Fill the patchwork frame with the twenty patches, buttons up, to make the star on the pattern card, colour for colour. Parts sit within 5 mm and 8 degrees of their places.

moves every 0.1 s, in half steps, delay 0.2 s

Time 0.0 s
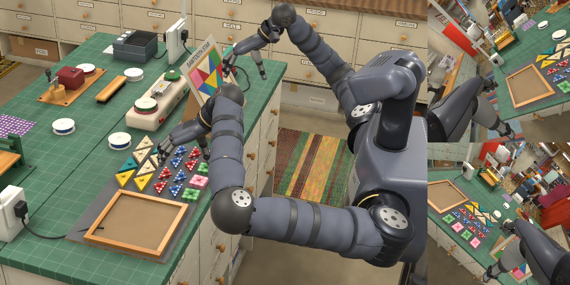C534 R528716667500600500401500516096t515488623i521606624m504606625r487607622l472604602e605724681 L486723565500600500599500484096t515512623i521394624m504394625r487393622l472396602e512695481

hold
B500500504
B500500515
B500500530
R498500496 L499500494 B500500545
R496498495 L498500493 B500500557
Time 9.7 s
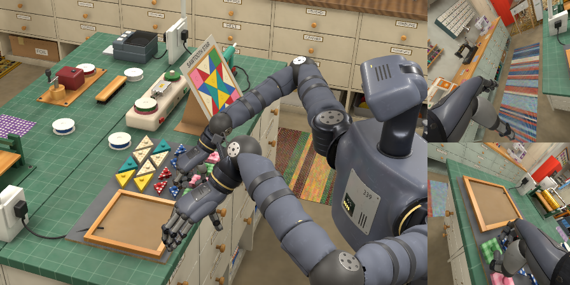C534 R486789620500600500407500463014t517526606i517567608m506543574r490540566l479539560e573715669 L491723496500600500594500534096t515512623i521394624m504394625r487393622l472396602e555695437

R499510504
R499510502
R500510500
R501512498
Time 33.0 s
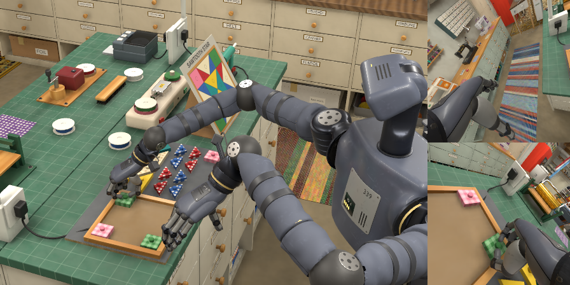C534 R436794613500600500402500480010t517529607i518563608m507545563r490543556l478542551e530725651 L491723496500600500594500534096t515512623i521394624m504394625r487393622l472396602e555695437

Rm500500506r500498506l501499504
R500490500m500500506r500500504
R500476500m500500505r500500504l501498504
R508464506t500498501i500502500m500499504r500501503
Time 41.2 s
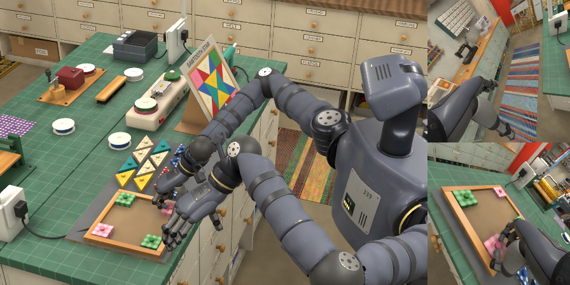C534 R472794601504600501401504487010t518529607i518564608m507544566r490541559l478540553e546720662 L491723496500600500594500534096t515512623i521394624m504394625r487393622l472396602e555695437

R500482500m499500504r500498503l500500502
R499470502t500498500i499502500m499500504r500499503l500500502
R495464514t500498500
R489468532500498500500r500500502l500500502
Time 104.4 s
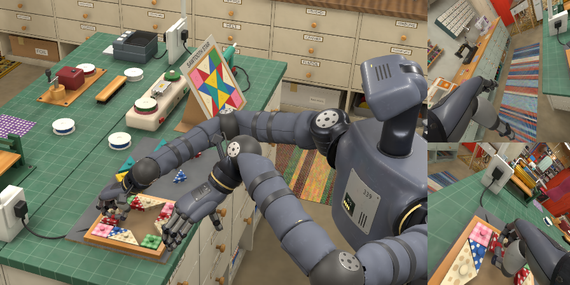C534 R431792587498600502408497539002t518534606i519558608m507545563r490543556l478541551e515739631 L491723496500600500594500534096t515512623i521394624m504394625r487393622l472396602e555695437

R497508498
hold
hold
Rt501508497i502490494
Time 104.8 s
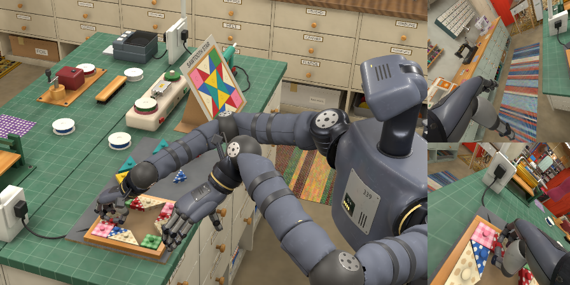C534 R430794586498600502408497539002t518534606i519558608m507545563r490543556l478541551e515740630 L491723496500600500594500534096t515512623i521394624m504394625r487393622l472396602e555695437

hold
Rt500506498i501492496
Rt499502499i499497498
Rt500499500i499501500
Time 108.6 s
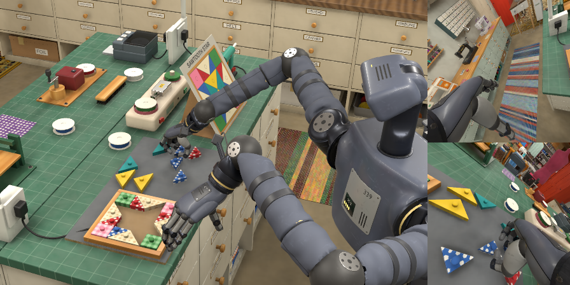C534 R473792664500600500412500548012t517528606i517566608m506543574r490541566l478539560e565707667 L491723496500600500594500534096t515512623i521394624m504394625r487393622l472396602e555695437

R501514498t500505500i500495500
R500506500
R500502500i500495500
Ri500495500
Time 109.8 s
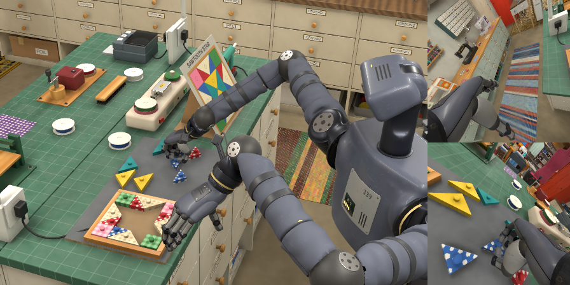C534 R473796664500600500412500548002t518533606i518558607m506543571r490540563l479539557e564708667 L491723496500600500594500534096t515512623i521394624m504394625r487393622l472396602e555695437

R497448470500492500500m500500497r500500497
R490456443500486500500m500500497r500500497l500500498
R486472415500478500500
R482488390500472500500m500500497r499501497l500500498
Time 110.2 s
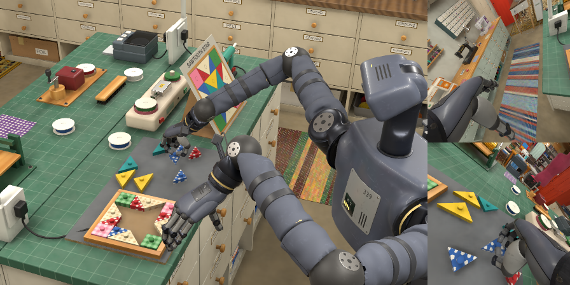C534 R472786658500600500410500543002t518534606i519557608m506543567r491540560l480539555e566706668 L491723496500600500594500534096t515512623i521394624m504394625r487393622l472396602e555695437

R479494377500468500500
R479498370500466500500
R479500367498466499500m500501498r500501499l500501499
R478500369498466499500
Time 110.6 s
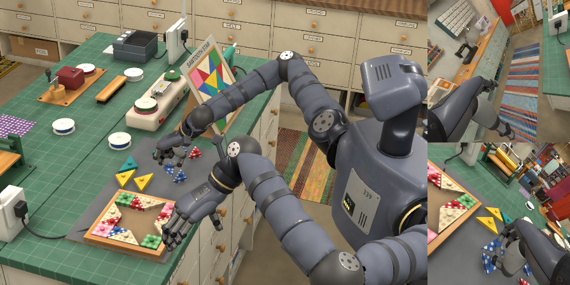C534 R468784633500600500402500522002t518534606i519557608m506543564r490541557l479539553e559711666 L491723496500600500594500534096t515512623i521394624m504394625r487393622l472396602e555695437

R478500369500468500500
R479500370499468502500m500501500r500501499l500501499
R479502370499466502500
R480504376500468500500e431544459
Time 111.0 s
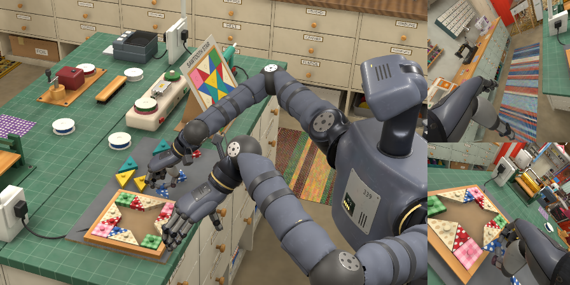C534 R464784605500600500400500498002t518534606i519557608m506544563r490542557l478540552e546721662 L491723496500600500594500534096t515512623i521394624m504394625r487393622l472396602e555695437

R482508384500470500500
R484512408499476502500
R491518436500484500500
R495512466500492500500
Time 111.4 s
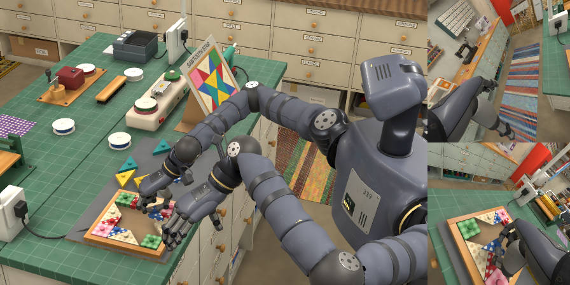C534 R460786581500600500403500476003t518534606i519558608m506545563r490542556l478541551e532730652 L491723496500600500594500534096t515512623i521394624m504394625r487393622l472396602e555695437

R500504487
hold
hold
R500500500
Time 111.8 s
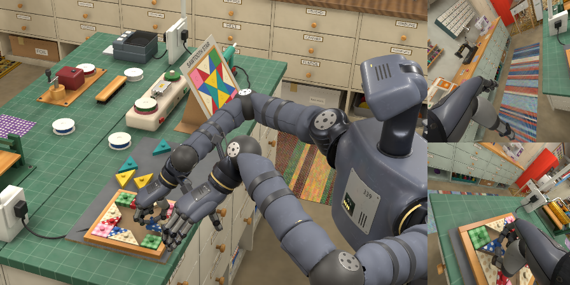C534 R459787577500600500404500473003t518534606i519558608m506545563r490542556l478541551e530732650 L491723496500600500594500534096t515512623i521394624m504394625r487393622l472396602e555695437

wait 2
R500502503500504500500
R499506504500508500500
R499512502500506500500
R500516500
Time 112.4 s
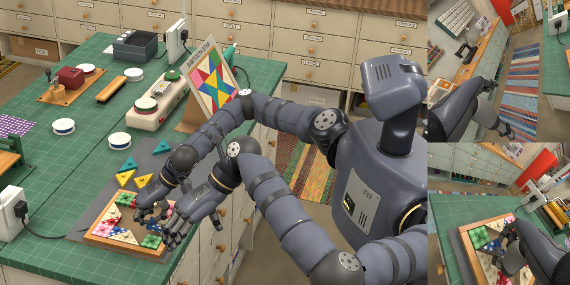C534 R459788577500600500403500475003t518534606i519558608m506545563r490542556l478541551e530733649 L491723496500600500594500534096t515512623i521394624m504394625r487393622l472396602e555695437

R500520500
R500520500
R505518496
R508514493
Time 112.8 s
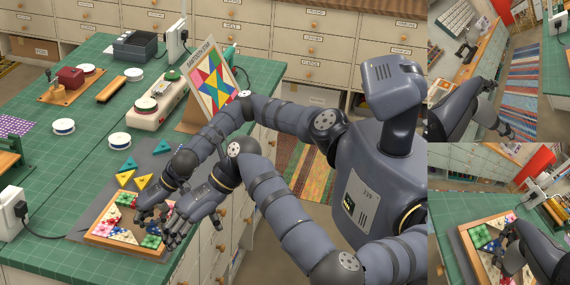C534 R459792577500600500403500476003t518534606i519558608m506545563r490542556l478541551e529734649 L491723496500600500594500534096t515512623i521394624m504394625r487393622l472396602e555695437

R506510495
R502506497
hold
R500502500
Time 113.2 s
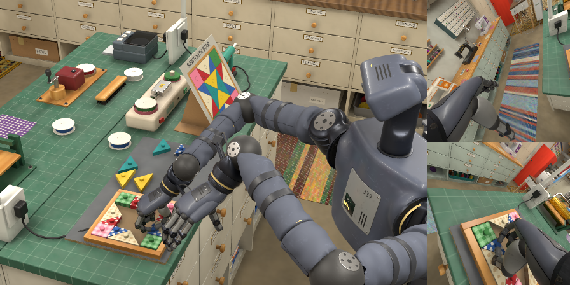C534 R460794576500600500403500476003t518534606i519558608m506545563r490542556l478541551e529735649 L491723496500600500594500534096t515512623i521394624m504394625r487393622l472396602e555695437

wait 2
Rt501506497i500493496r500501500l500501500
Rt500502499i500498499r500501500l500501500
Rt500499500i500501500r500499500l500499500
Rt500497500i500502500r500499500l500499500
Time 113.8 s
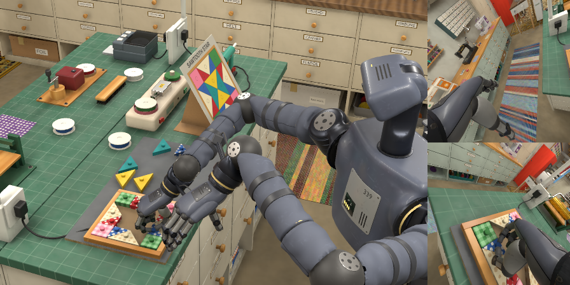C534 R460794576500600500403500476003t517534606i519558608m506545563r490543556l478542551e529735649 L491723496500600500594500534096t515512623i521394624m504394625r487393622l472396602e555695437

Rt500495502i500503500
Rt500495501i500504500
R500500500t500498500
Ri500503500
Ri500502500
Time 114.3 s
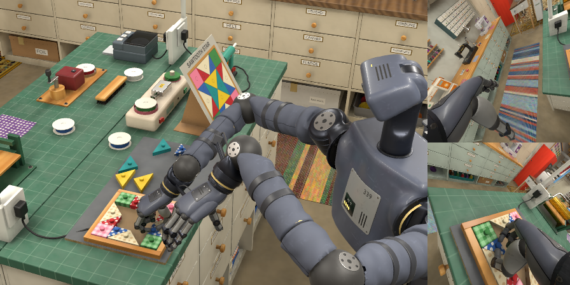C534 R460795576500600500403500476009t517529607i519561608m506545563r490542556l478540551e529735649 L491723496500600500594500534096t515512623i521394624m504394625r487393622l472396602e555695437

R500498500
R500494500
R500482500i500501501m500500501
R500468503t500499500i499503500m500499505r500499504l501500501
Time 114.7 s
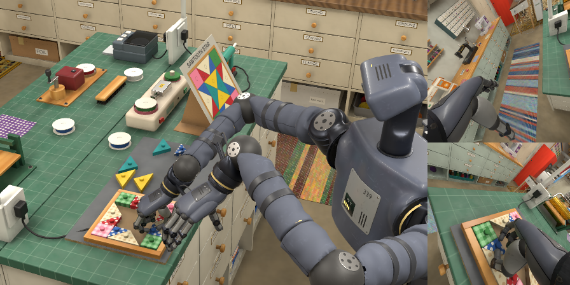C534 R460794576500600500403500476010t517529606i519564608m506545563r490542556l478540551e529735649 L491723496500600500594500534096t515512623i521394624m504394625r487393622l472396602e555695437

R505460516500494500500m500498507l501499505
R511464536500484500500m500498508r500499507l501499504
R518474566500472500500t500499500i499500500m500500506
R523486590500462500500r500500504l500500502
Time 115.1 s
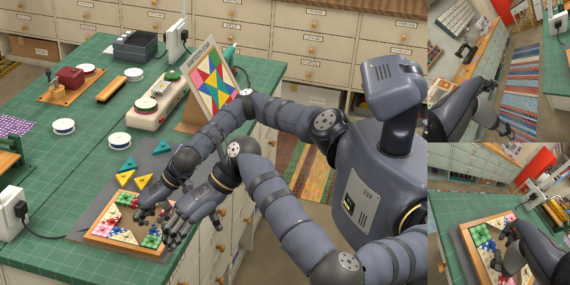C534 R461787580500600500404500471011t517528606i518566608m506543570r490541560l479540555e532731652 L491723496500600500594500534096t515512623i521394624m504394625r487393622l472396602e555695437

R526494602498456499500m500501502
R528496603498454499500r500500502l500500502
R526496602500454500500m500500501l500500502
R526500602500456500500r500500502
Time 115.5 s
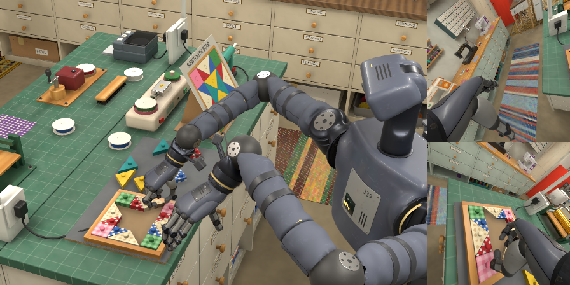C534 R466785600500600500417500444012t517528606i517566608m506544573r490541564l478539557e547720662 L491723496500600500594500534096t515512623i521394624m504394625r487393622l472396602e555695437

R527502605500454500500l500500502
R529502609500452500500
R527504607498450499500
R526510602498452499500
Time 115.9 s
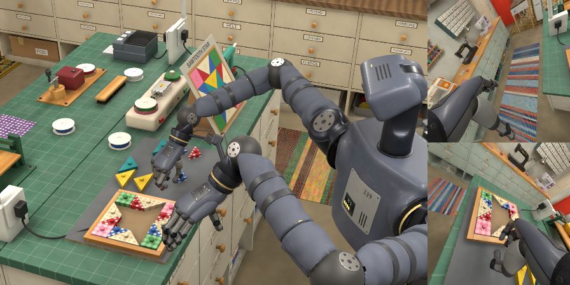C534 R472785623500600501440501420012t517528606i517566608m506544574r490541566l478539559e556713666 L491723496500600500594500534096t515512623i521394624m504394625r487393622l472396602e555695437

R524516585500460500500
R517520560500472500500
R511520536500482500500
hold
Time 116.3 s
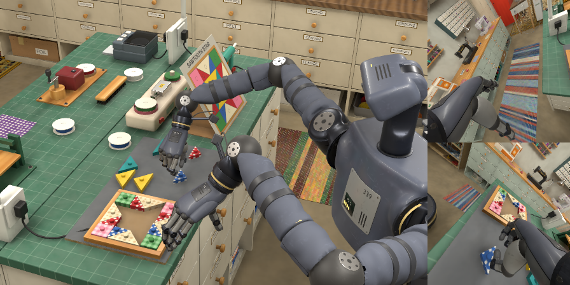C534 R477788641500600499465499406012t517528606i517566608m506544574r490541566l478539559e556714666 L491723496500600500594500534096t515512623i521394624m504394625r487393622l472396602e555695437

hold
hold
R501514498501500498500
R501528498
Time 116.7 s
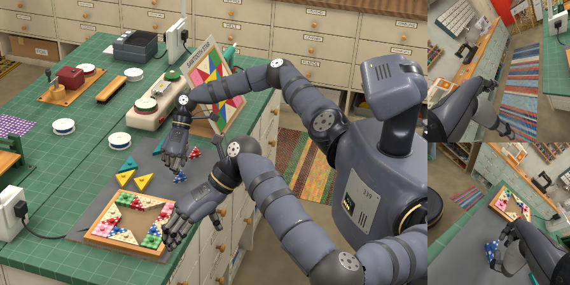C534 R477790643500600500468500405012t517528606i517566608m506544574r490541566l478539559e555714665 L491723496500600500594500534096t515512623i521394624m504394625r487393622l472396602e555695437

R498530499
R497522500t500504500i501496500
R500514500t500505500i501495500
R503508500i501495500
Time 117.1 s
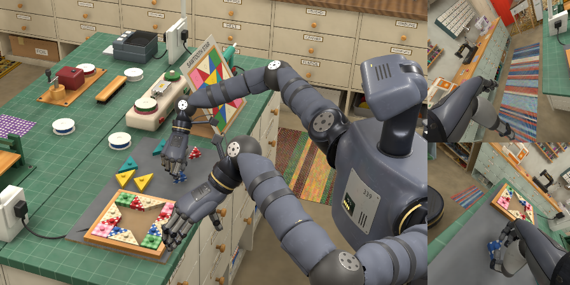C534 R477795643501600500468500405011t517528606i517566608m506544574r490541566l478539559e553716665 L491723496500600500594500534096t515512623i521394624m504394625r487393622l472396602e555695437

Ri500495500
Ri500495500
Ri500495500
Rt500499499i500499499
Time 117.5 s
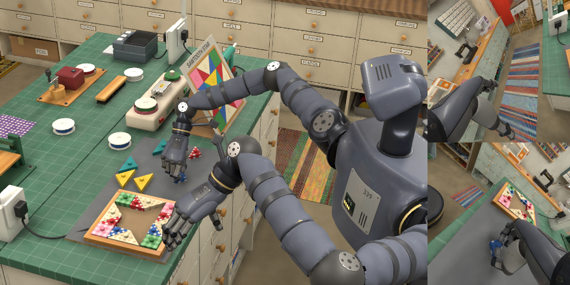C534 R477796643500600500468500405004t517532607i518560608m506544574r490541566l478539559e553716665 L491723496500600500594500534096t515512623i521394624m504394625r487393622l472396602e555695437

R500502500t501503497i501496497m500500498r500500498l501500499
Rt501507496i501494496m500500497r500500497l501500497
Rt501508496i501493496m500500497
Rt501508497i502491496m500500497r500500497
R500490500m500500497r499500497l500500498
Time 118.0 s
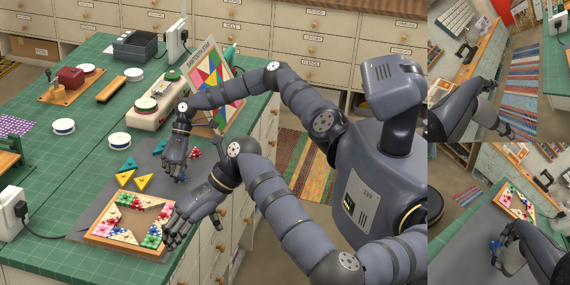C534 R477796643500600500468500405002t518534605i518558607m506544572r491541564l479539557e553716665 L491723496500600500594500534096t515512623i521394624m504394625r487393622l472396602e555695437

R500470500m500500497l500500498
R497456490500504500500m500500497r500500497l501501498
R491452476500512500500t500508496m500500497l501501498
R480460450500526500500m500500497r500501497l500501498
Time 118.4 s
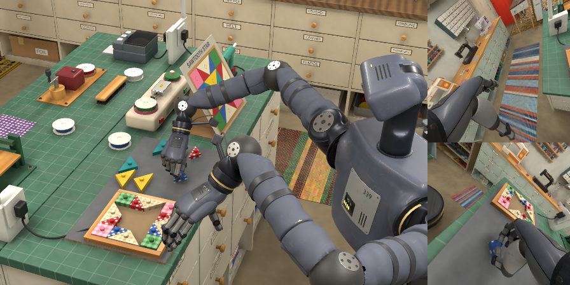C534 R477792643500600500468500405002t518534606i519558608m506544568r490540561l479540555e555715665 L491723496500600500594500534096t515512623i521394624m504394625r487393622l472396602e555695437

R470474423500542500500
R464488408500550500500m500501497r500501497l500500498
R463494405500550500500
R463498405500550500500
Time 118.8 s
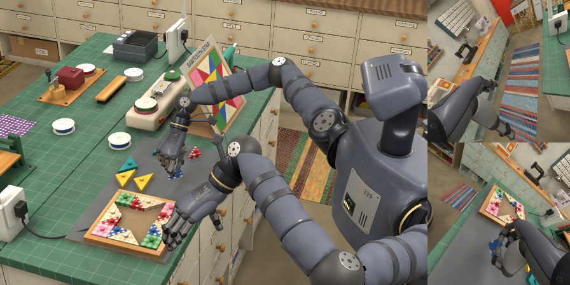C534 R472785630501600500447501415002t518534606i519558608m506544565r490541558l479541553e556713666 L491723496500600500594500534096t515512623i521394624m504394625r487393622l472396602e555695437

R465504407500550500500r499501499l500501499
R464506408499550502500
R469508425500542503500
R478512446500532503500
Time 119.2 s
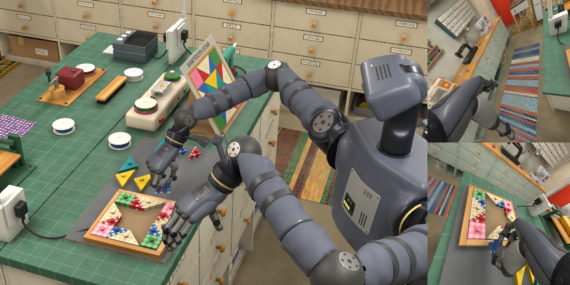C534 R465786611501600500421501439002t518534606i519558608m506545563r490542556l478541551e549719663 L491723496500600500594500534096t515512623i521394624m504394625r487393622l472396602e555695437

R487508470499518502500
R496504489
hold
hold
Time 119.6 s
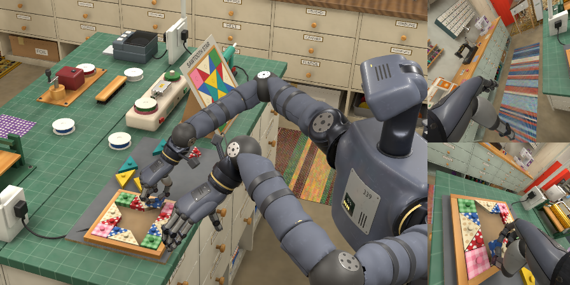C534 R461788600500600500410500456002t518534606i519558608m506545563r490542556l478542551e544723660 L491723496500600500594500534096t515512623i521394624m504394625r487393622l472396602e555695437

hold
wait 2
R502500501
hold
hold
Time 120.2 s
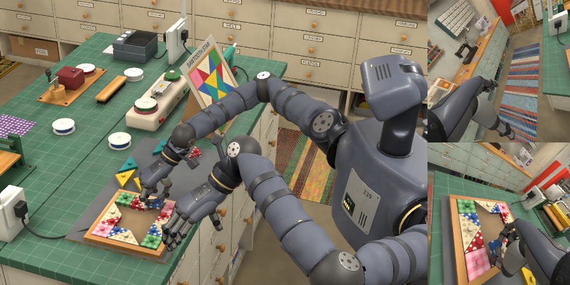C534 R461788601500600500410500456002t518534606i519558608m506545563r490542556l478542551e544723660 L491723496500600500594500534096t515512623i521394624m504394625r487393622l472396602e555695437

R500510500500502503500
R500520500501504506500
R502524501499502504500
R502522501t502507497r500501499
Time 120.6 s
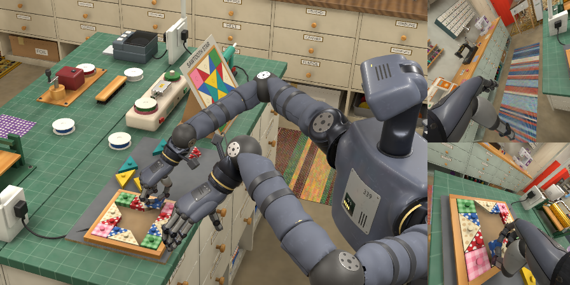C534 R461789601499600500410499457002t518534606i519558608m506545563r490542556l478542551e544724661 L491723496500600500594500534096t515512623i521394624m504394625r487393622l472396602e555695437

R502518504
R506514505
R506510505
R503508502
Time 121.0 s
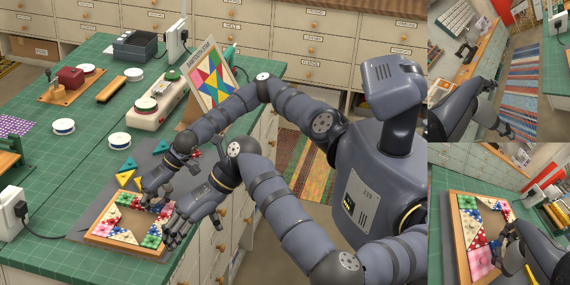C534 R461794601498600499410498457002t519534606i519558608m506545563r490543556l478542551e544724661 L491723496500600500594500534096t515512623i521394624m504394625r487393622l472396602e555695437

hold
hold
hold
Rt500504499i500495498
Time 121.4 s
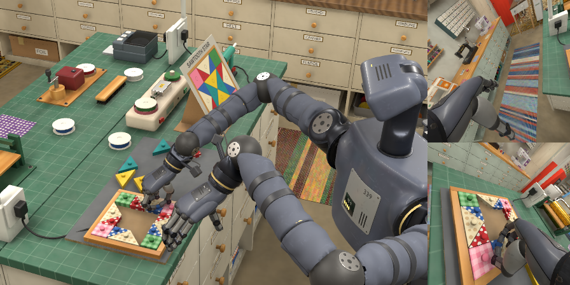C534 R461795602497600499410497457003t518534606i519558608m506545563r490543556l478542551e544724661 L491723496500600500594500534096t515512623i521394624m504394625r487393622l472396602e555695437

Rt499500500i500499500
Rt500498500i500501500
Rt500497500i500503500
Rt500496500i500504500
Rt500496500
Ri500503500
Ri500503500
hold
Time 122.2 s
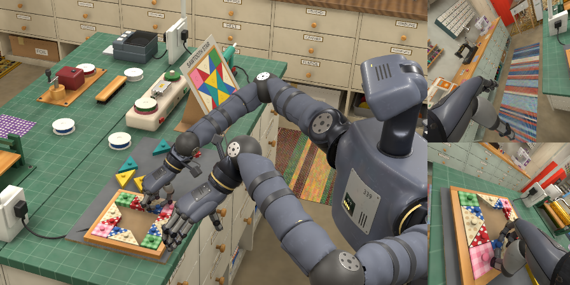C534 R462795602497600499410497457009t518529606i519561607m506545563r490543556l478542551e545724661 L491723496500600500594500534096t515512623i521394624m504394625r487393622l472396602e555695437

Ri500502501
R500490500t501500501i500501501
R500476500t499501500i498500500m500499511r500497510l501497509
R502464507500502500500
R509458522t499500500i499500499
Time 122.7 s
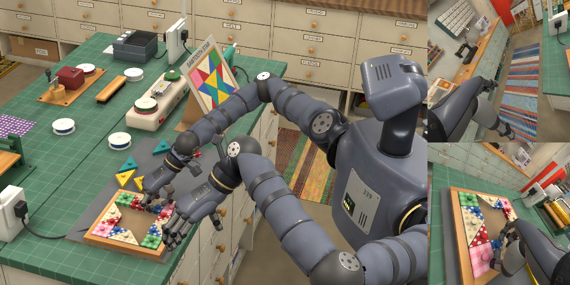C534 R462793602498600499410498457010t519529606i519564608m506544565r490542557l478541552e545723661 L491723496500600500594500534096t515512623i521394624m504394625r487393622l472396602e555695437

R518464546500504500500t500499500i500502500l500500502
R526476572500506500500t500498501m500500501
R535488593501510498500r500500501e560452523
R540496604500510497500e564454518
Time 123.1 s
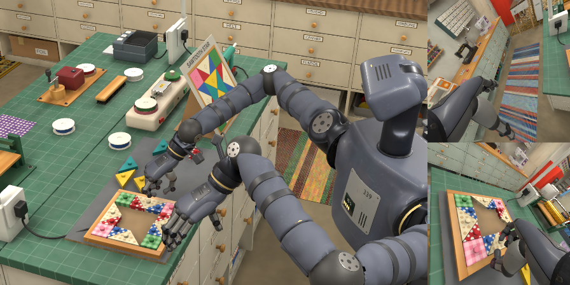C534 R465786611497600500408497460011t518529606i518565607m506544574r490540565l479539559e552716664 L491723496500600500594500534096t515512623i521394624m504394625r487393622l472396602e555695437

R540496610498510499500e566456515
R542500614501510498500
R542498611501510498500
R542500611501510498500
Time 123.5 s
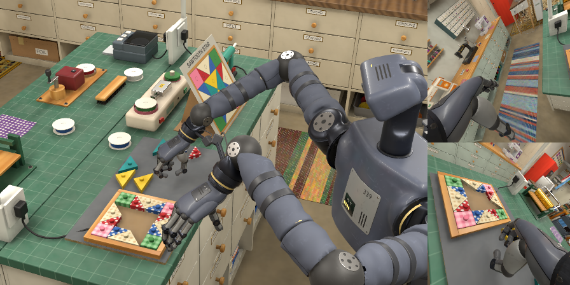C534 R473785634498600500406498467012t518528607i518566607m506543574r490540566l479539559e566706668 L491723496500600500594500534096t515512623i521394624m504394625r487393622l472396602e555695437

R541500613500510500500
R541502613498510499500
R542506608500510497500
R539510599501510498500
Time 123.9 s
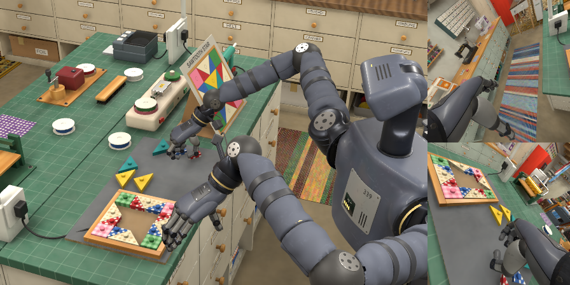C534 R482785658499600500403499474012t518528607i518566607m506543574r490540566l479539559e577703668 L491723496500600500594500534096t515512623i521394624m504394625r487393622l472396602e555695437

R532516581501508498500
R521520558
R512518531501502498500
R503510512
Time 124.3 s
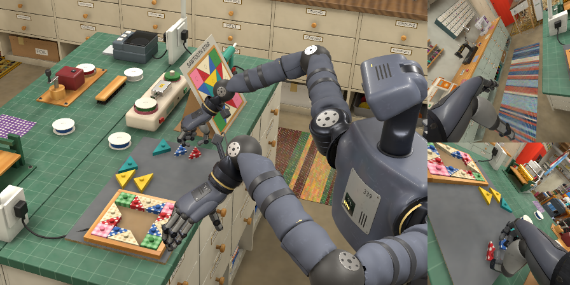C534 R489788676500600500402500479012t518528607i518566607m506543574r490540566l479539559e582706669 L491723496500600500594500534096t515512623i521394624m504394625r487393622l472396602e555695437

hold
hold
hold
hold
hold
